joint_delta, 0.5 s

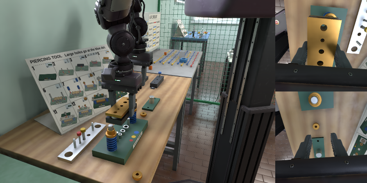R joints 79 42 -113 128 -70 -25 114, 287 -140 164, 1 0 -100, 85 -52 0, 40. L joints 83 18 -115 103 -65 -13 52, 367 41 140, 0 0 -100, 85 -53 0, 50. Torso joints 889. Base. Camera 422 571 427, -17 -90 -39, -98 19 0

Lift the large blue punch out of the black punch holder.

R515840417624569435241500 L439410480393537484490490 B500500500
